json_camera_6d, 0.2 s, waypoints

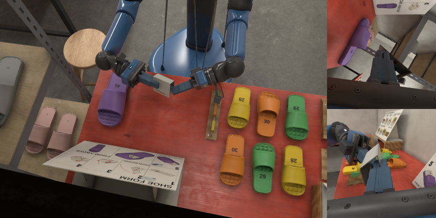R -25 -92 1004, 88 41 -24, -48 73 -48, 0. L 43 -68 1023, -91 35 22, -24 -4 -97, 0. Base. Camera 1097, -7 -38 -92
{"right": {"position": [-0.025, -0.092, 1.004], "rotation": [0.025, -0.538, -0.843, -0.477, 0.734, -0.482], "gripper": 0.000}, "left": {"position": [0.043, -0.068, 1.023], "rotation": [0.330, 0.936, -0.122, -0.244, -0.040, -0.969], "gripper": 0.000}, "base": [0.000, 0.000, 0.000]}

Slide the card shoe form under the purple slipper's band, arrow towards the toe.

{"right": {"position": [-0.025, -0.091, 1.004], "rotation": [0.007, -0.507, -0.862, -0.477, 0.755, -0.449], "gripper": 0.000}, "left": {"position": [0.042, -0.068, 1.022], "rotation": [0.330, 0.936, -0.123, -0.244, -0.041, -0.969], "gripper": 0.000}, "base": [0.000, 0.000, 0.000]}
